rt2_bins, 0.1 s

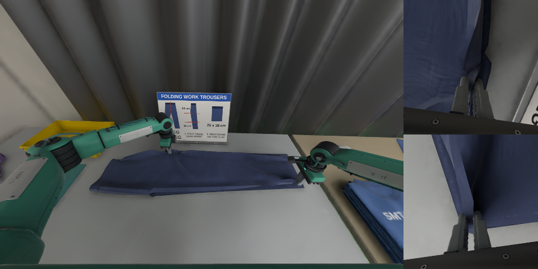R 469 -463 28, -1 0 -100, 100 -3 -1, 9. L 659 182 33, -1 0 -100, 100 -5 -1, 7. Base. Head 0 42. Camera 139 -2 630, 74 0 -67, 0 -100 0

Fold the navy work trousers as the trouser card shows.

0 127 128 127 128 128 128 237 129 128 127 128 128 128 238 128 128 128 128 128
